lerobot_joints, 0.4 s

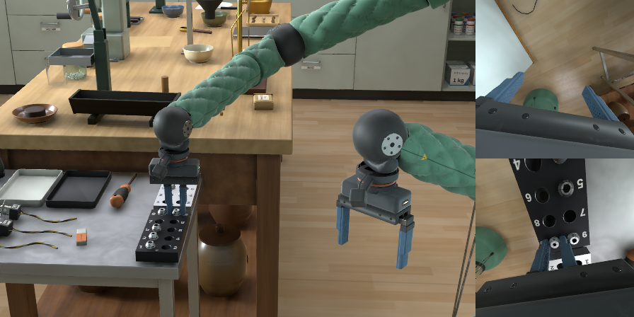R joints 46 53 -52 73 66 -82 -26, 836 -578 39, 0 0 -100, 63 -77 0, 20. L joints 44 -2 -26 77 18 -116 29, 887 -11 175, 0 0 -100, 0 -100 0, 110. Torso joints 796. Camera 1829 565 797, -67 -64 -39, -69 73 -1
{"right_j1.pos": 45.6, "right_j2.pos": 52.6, "right_j3.pos": -52.3, "right_j4.pos": 73.0, "right_j5.pos": 65.6, "right_j6.pos": -82.1, "right_j7.pos": -26.1, "right_grip.pos": 18, "left_j1.pos": 43.6, "left_j2.pos": -1.9, "left_j3.pos": -26.0, "left_j4.pos": 77.0, "left_j5.pos": 18.2, "left_j6.pos": -116.4, "left_j7.pos": 29.1, "left_grip.pos": 100, "t1.pos": 796.5}

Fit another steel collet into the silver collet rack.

{"right_j1.pos": 46.5, "right_j2.pos": 54.3, "right_j3.pos": -51.4, "right_j4.pos": 75.8, "right_j5.pos": 66.5, "right_j6.pos": -84.6, "right_j7.pos": -25.3, "right_grip.pos": 0, "left_j1.pos": 43.6, "left_j2.pos": -1.9, "left_j3.pos": -26.0, "left_j4.pos": 77.1, "left_j5.pos": 18.2, "left_j6.pos": -116.4, "left_j7.pos": 29.1, "left_grip.pos": 100, "t1.pos": 796.5}
